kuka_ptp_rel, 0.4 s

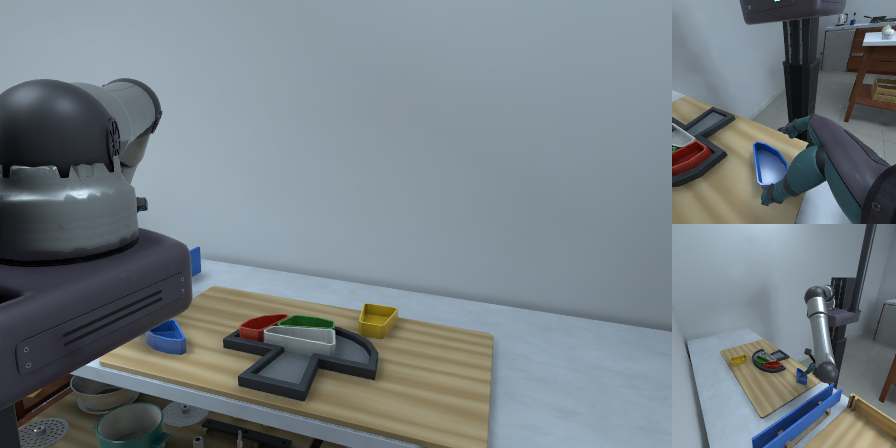R joints -36 87 25 52 148 -103 56, 400 254 90, 19 -64 -74, -94 -33 4, 92, tips 15 -7 125, 24 101 126, 7 101 126, -10 40 66, -21 39 59. Torso joints 854. Base. Camera -260 -448 501, 88 40 -25, 42 -91 3

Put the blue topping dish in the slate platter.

PTP_REL {A1 6.88, A2 -3.26, A3 2.16, A4 8.44, A5 -0.41, A6 8.77, A7 -5.03}
